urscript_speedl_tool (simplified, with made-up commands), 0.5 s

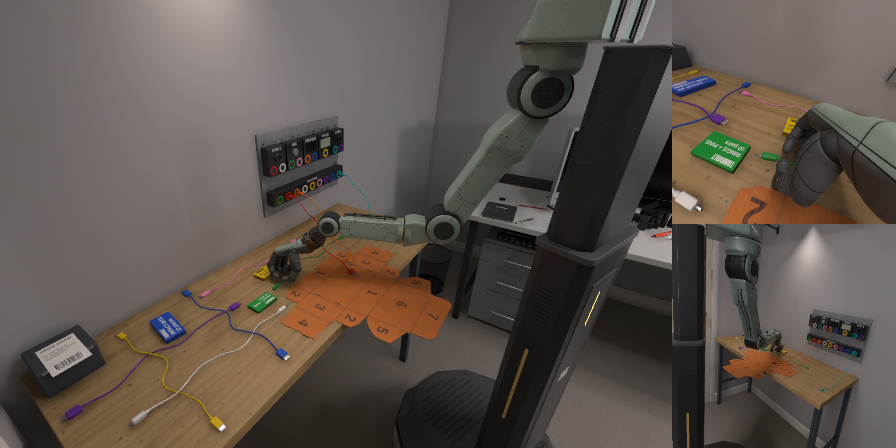R -189 674 914, -24 90 -38, -84 0 54, 3, tips 22 40 129, 24 72 131, 8 53 90, -13 49 80. Base. Camera 689, 0 45 89, 100 0 0

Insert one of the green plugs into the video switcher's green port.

speedl(in_tool([-0.009, 0.005, 0.036, 0.14, -0.01, -0.27]), a=5)
rq_move(247)
set_thumb([0.000, 0.000, 0.000])
set_index([0.000, 0.000, 0.000])
set_middle([0.000, 0.000, 0.000])
set_ring([0.000, 0.000, 0.000])
set_base([0.000, 0.000, 0.000])
